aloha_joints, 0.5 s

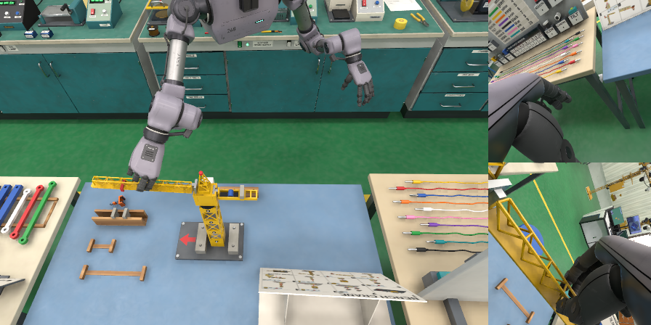R joints 34 30 97 -9 -101 1, 519 -564 1121, -22 -46 -86, 89 -45 1, 10, tips 15 33 124, 21 58 125, 5 58 126, -12 43 56, -28 40 51. L joints -11 28 138 19 -87 20, 396 329 968, 0 0 -100, -100 0 0, 96, tips 15 12 123, 26 -105 124, 5 -106 125, -16 -106 122, -40 -102 103. Torso joints 494. Base. Camera 1079 -516 1802, -56 26 -79, 47 88 -4
[-0.186, 0.488, 2.404, 0.326, -1.511, 0.353, 1.00, 0.015, 0.012, 0.123, 0.026, -0.105, 0.124, 0.005, -0.106, 0.125, -0.016, -0.106, 0.122, -0.040, -0.102, 0.103, 0.588, 0.525, 1.691, -0.165, -1.763, 0.025, 0.11, 0.015, 0.033, 0.124, 0.021, 0.058, 0.125, 0.005, 0.058, 0.126, -0.012, 0.043, 0.056, -0.028, 0.040, 0.051, 0.494, 0.000, 0.000, 0.000]

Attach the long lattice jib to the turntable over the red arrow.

[-0.186, 0.487, 2.404, 0.326, -1.511, 0.353, 1.00, 0.015, 0.012, 0.123, 0.026, -0.105, 0.124, 0.005, -0.106, 0.125, -0.016, -0.106, 0.122, -0.040, -0.102, 0.103, 0.565, 0.529, 1.691, -0.159, -1.745, 0.041, 0.00, 0.022, 0.075, 0.100, 0.019, 0.035, 0.114, 0.005, 0.037, 0.113, -0.012, 0.043, 0.056, -0.028, 0.040, 0.051, 0.494, 0.000, 0.000, 0.000]
